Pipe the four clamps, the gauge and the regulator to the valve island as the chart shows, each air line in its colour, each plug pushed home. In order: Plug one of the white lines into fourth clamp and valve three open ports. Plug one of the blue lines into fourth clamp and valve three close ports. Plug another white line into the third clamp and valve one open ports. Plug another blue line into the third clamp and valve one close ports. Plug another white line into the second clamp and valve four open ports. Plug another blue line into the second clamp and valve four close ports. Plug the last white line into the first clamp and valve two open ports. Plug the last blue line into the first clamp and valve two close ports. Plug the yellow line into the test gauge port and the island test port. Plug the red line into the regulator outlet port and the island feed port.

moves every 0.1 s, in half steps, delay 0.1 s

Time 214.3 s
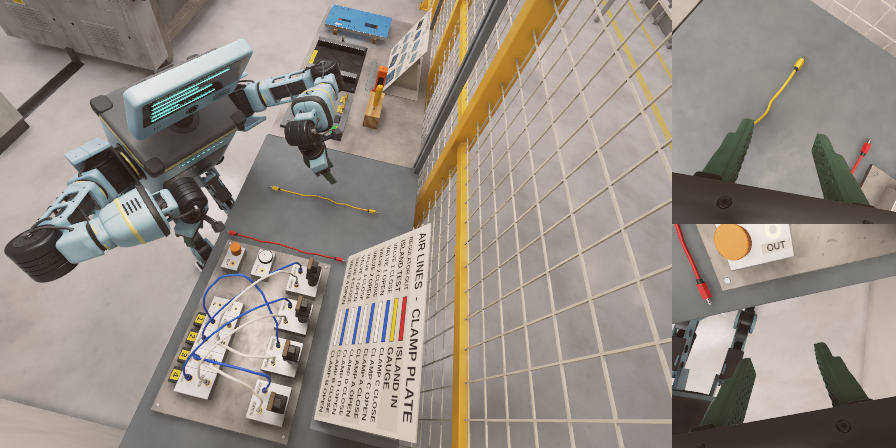C558 R421723369482598503481499402058e366671325 L522708424549587508516500401057e514668495

hold
hold
R501500502 B501501507
B503502520
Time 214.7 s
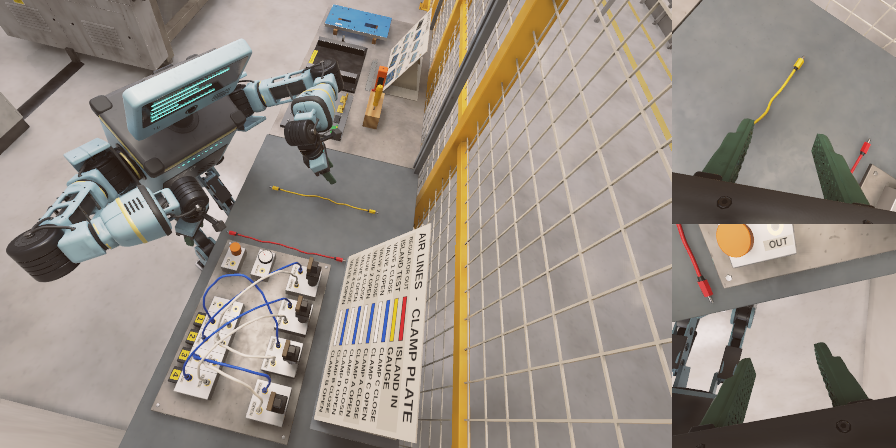C558 R421723369482598503481500402058e367671325 L522708424549587508516500401057e514668495

B505504535
B506505548
B508507559
B509508567
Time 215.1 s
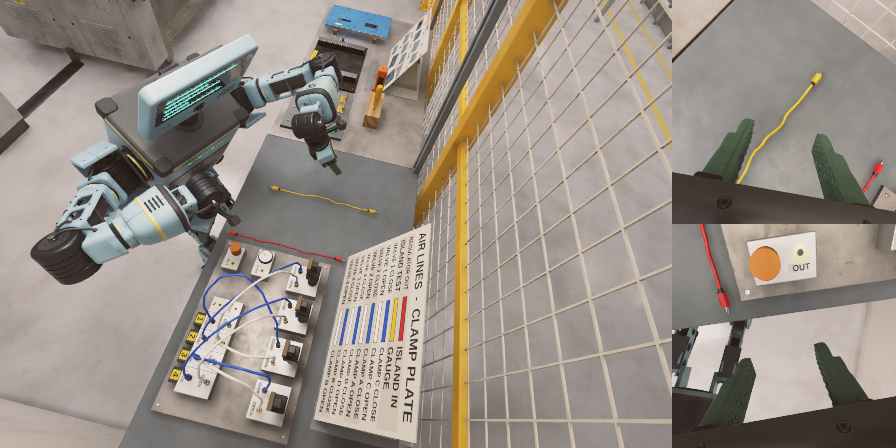C558 R429723372482598502488500401058e382671324 L526708434549587512523500403057e512668507

B509508572
B509508573
B509508571
B509508565
